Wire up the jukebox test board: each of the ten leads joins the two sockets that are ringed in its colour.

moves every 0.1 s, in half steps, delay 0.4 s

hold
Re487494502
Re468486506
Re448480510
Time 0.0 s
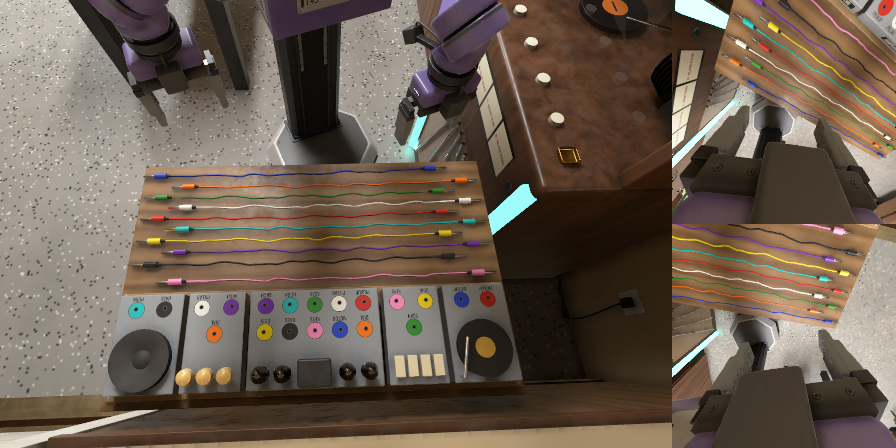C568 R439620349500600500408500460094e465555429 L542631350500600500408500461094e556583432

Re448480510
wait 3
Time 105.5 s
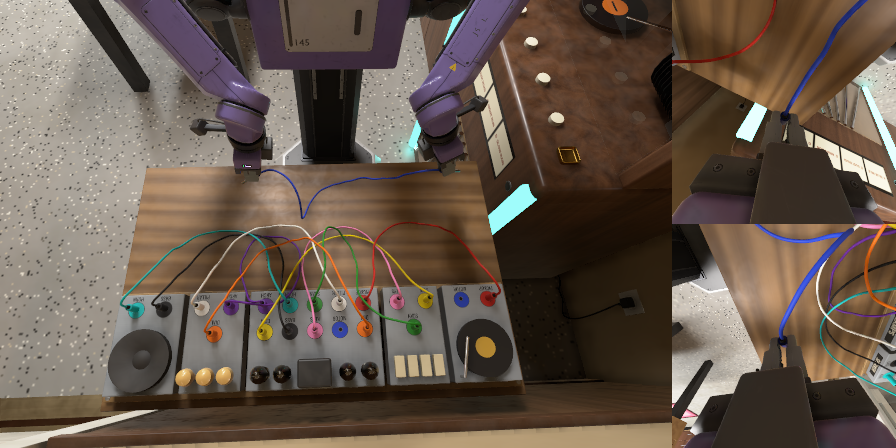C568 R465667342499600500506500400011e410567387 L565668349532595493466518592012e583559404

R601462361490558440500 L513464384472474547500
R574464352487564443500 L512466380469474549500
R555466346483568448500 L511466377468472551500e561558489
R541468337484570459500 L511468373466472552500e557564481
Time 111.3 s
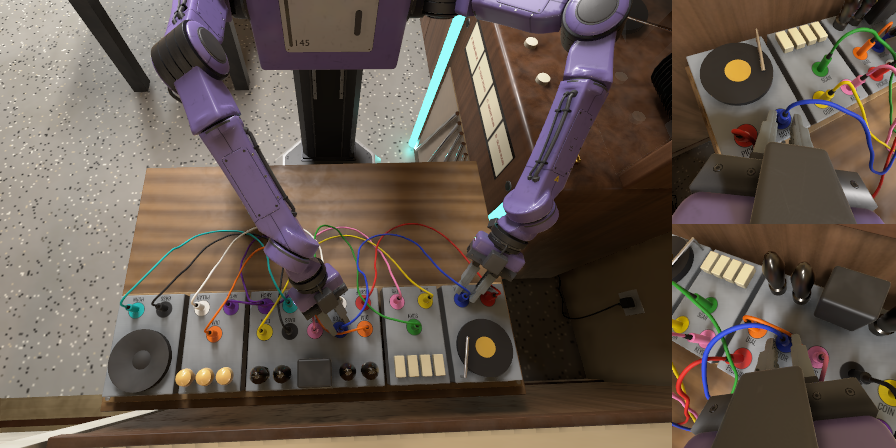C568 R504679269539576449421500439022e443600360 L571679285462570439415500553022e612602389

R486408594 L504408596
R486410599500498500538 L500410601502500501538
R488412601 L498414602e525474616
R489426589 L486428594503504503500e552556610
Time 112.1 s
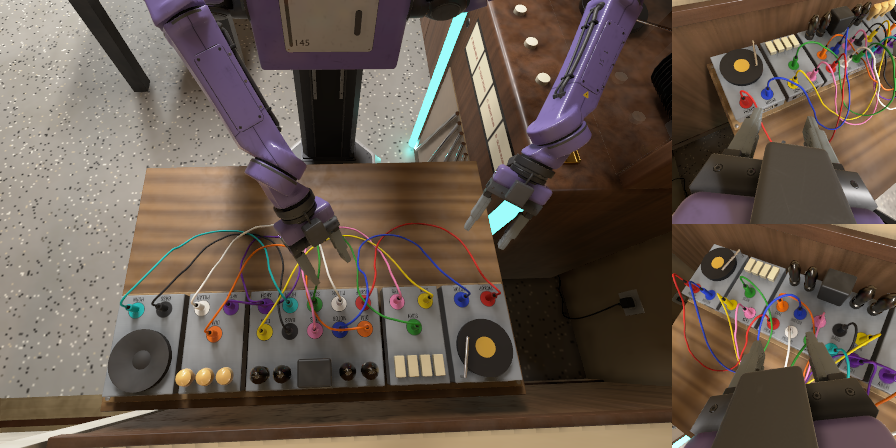C568 R499652295540576448421499439060e436567380 L572652313461570440416499554060e621589419

R494478530 L501476528
R497482522 L499480523
hold
R501498504
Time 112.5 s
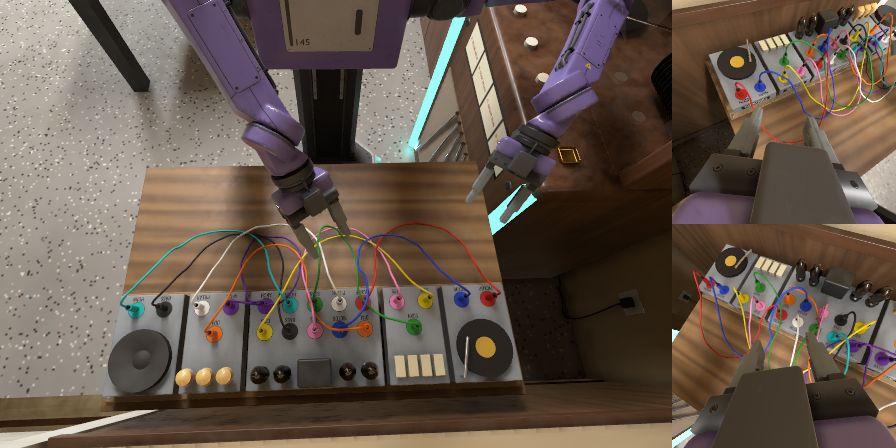C568 R499647301539576448421499439060e434561387 L572647319461570440416500554060e629612428

hold
L500500500
hold
hold
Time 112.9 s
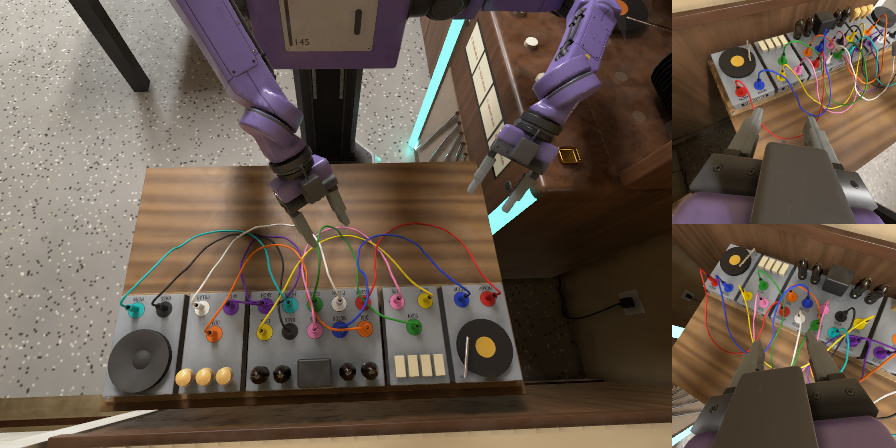C568 R499645304539576448421499439060e434560389 L572645321462570439415500553060e630619429

hold
R500500500
hold
hold
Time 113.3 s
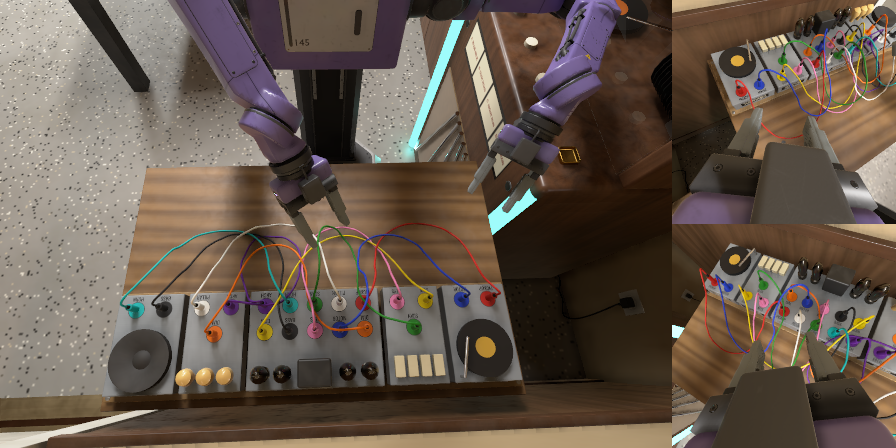C568 R498645304540576448421499439060e434560389 L572645321462570439416500554060e630619429

hold
hold
hold
hold
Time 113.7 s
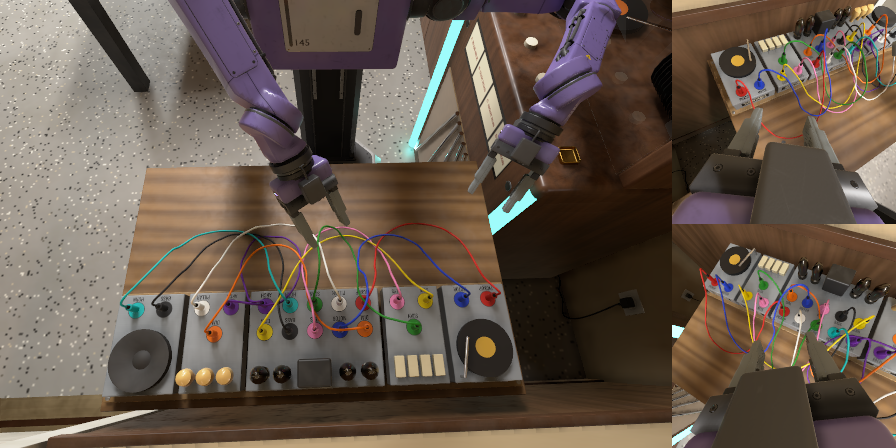C568 R498645304539576449421499439060e434560389 L573645321462570439416500554060e630619429

hold
hold
hold
hold
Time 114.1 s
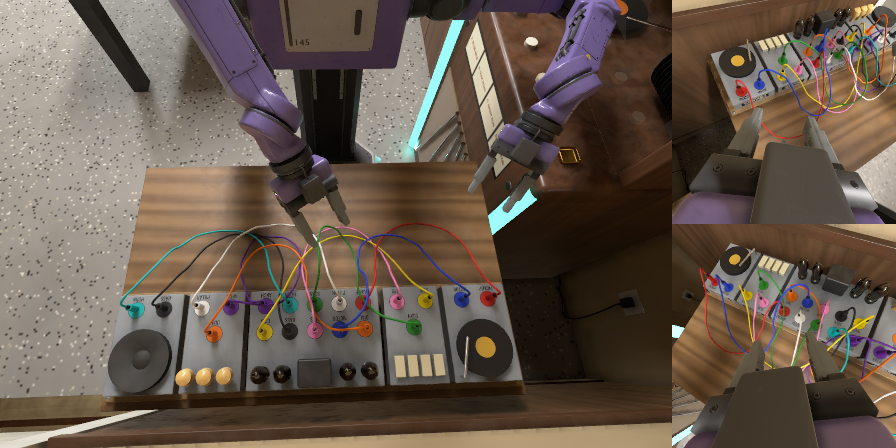C568 R498645304539576449421499439060e434560389 L573645321462570439416500554060e630619429

done
